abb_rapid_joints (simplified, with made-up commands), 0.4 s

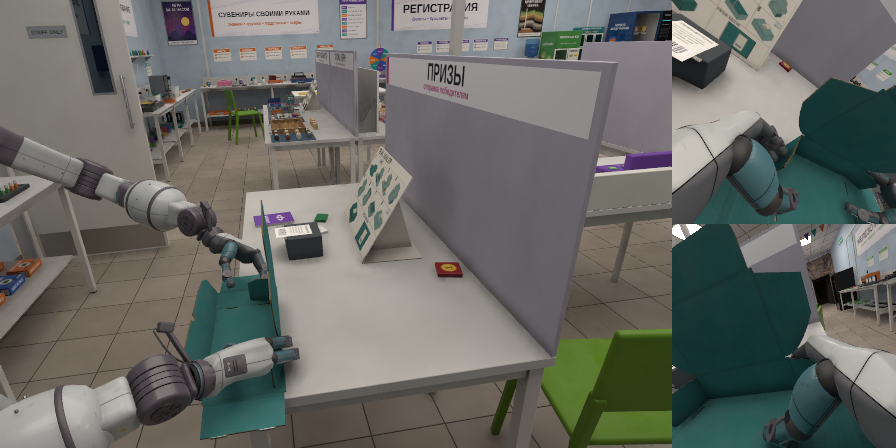R joints 32 29 -23 97 54 -29 32, 734 -101 808, 22 78 -59, 97 -13 19, 81, tips 25 7 154, 30 108 154, 6 109 155. L joints 46 53 -48 103 65 -26 77, 689 150 836, 7 -90 -43, -92 -22 33, 56, tips 22 -20 153, 30 -97 155, 6 -96 155. Torso joints 494. Base. Camera 791 -833 1400, 13 91 -39, 99 -16 -3
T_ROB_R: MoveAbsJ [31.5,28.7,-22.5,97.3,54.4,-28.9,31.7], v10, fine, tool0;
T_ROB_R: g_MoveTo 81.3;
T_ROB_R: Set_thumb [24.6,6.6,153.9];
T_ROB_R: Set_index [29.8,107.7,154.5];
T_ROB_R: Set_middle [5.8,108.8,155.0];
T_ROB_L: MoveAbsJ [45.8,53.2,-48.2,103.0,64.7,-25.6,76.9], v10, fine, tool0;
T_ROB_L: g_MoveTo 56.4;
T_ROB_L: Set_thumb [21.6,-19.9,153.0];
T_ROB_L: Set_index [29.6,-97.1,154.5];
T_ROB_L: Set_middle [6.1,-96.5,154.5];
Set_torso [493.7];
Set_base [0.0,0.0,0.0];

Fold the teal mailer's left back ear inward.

T_ROB_R: MoveAbsJ [31.3,28.1,-23.5,95.4,54.1,-25.1,28.6], v40, fine, tool0;
T_ROB_R: g_MoveTo 66.3;
T_ROB_R: Set_thumb [-3.3,17.8,150.2];
T_ROB_R: Set_index [30.2,107.1,154.7];
T_ROB_R: Set_middle [5.7,107.9,154.5];
T_ROB_L: MoveAbsJ [31.4,36.4,-31.7,109.2,25.3,-36.9,98.8], v200, fine, tool0;
T_ROB_L: g_MoveTo 55.5;
T_ROB_L: Set_thumb [21.7,-19.8,153.0];
T_ROB_L: Set_index [29.5,-95.8,154.6];
T_ROB_L: Set_middle [6.3,-96.3,154.5];
Set_torso [492.3];
Set_base [0.0,0.1,0.0];
